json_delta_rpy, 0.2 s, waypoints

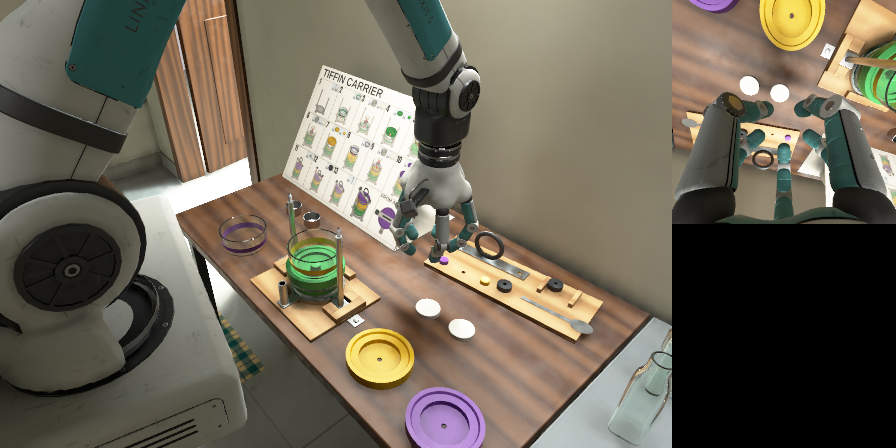R 531 123 913, -1 0 -100, 37 93 0, 50, tips 0 -34 146, 32 -10 146, 19 27 146, -19 27 146, -32 -10 145. Base. Camera 132 -368 1384, 35 74 -57, 89 -45 -3

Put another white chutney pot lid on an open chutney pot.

{"arm": {"position": {"x": 7.0, "y": -5.9, "z": -42.1}, "rotation": {"roll": 0.1, "pitch": -0.4, "yaw": 3.0}, "grip": 0.14, "thumb": {"thumb_x": 0.0, "thumb_y": 1.0, "thumb_z": 0.0}, "index": {"index_x": -2.0, "index_y": 0.0, "index_z": -1.0}, "middle": {"middle_x": -1.0, "middle_y": -1.0, "middle_z": 0.0}, "ring": {"ring_x": 1.0, "ring_y": -1.0, "ring_z": 0.0}, "little": {"little_x": 1.0, "little_y": 0.0, "little_z": 0.0}}}
